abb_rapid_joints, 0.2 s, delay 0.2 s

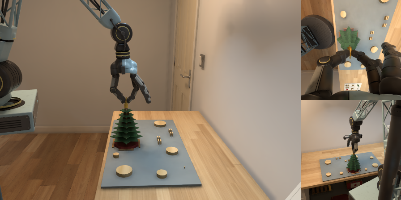R joints 13 10 6 128 -1 39 11, 545 -66 233, 7 0 -100, 95 -31 7, 0, tips 0 -14 175, 30 97 176, 0 8 178, -30 95 177. Torso joints 554. Camera 265 -1040 529, 36 89 -29, 93 -37 3
MoveAbsJ [13.5,9.5,6.0,127.8,-1.1,38.5,11.4], vmax, fine, tool0;
g_MoveTo 0.0;
Set_thumb [0.0,-14.1,175.1];
Set_index [30.3,97.2,175.7];
Set_middle [0.0,8.3,177.7];
Set_ring [-30.3,94.9,176.7];
Set_torso [553.5];

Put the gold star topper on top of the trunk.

MoveAbsJ [13.4,9.7,6.0,128.0,-1.1,38.1,11.5], vmax, fine, tool0;
Set_thumb [0.0,-11.1,174.1];
Set_index [30.3,97.6,175.6];
Set_middle [0.0,2.3,175.7];
Set_ring [-30.3,95.2,176.1];
